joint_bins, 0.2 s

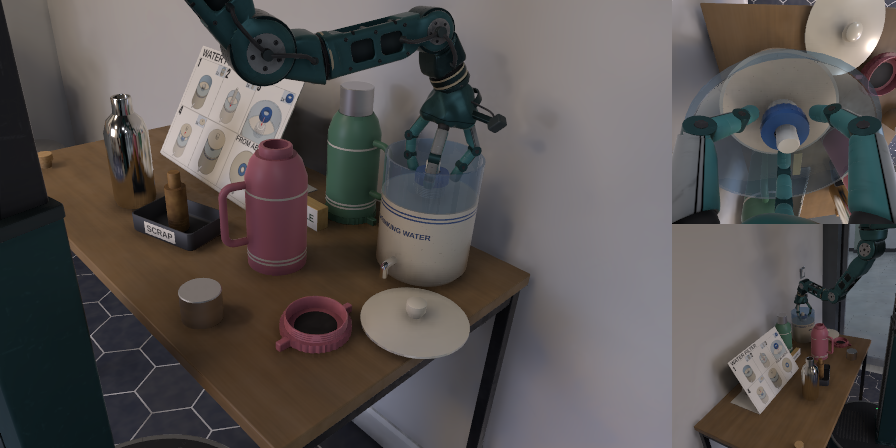R joints 33 30 71 -5 -69 -170, 500 -279 188, -9 8 -99, -74 66 13, 68, tips 0 -42 152, 36 21 152, -37 21 152. Torso joints 814. Base. Camera -331 -646 571, 72 49 -48, 58 -81 4

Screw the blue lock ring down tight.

128 128 128 127 128 130 94 128 131 128 125 126 128 132 126 128 128 128 128 128
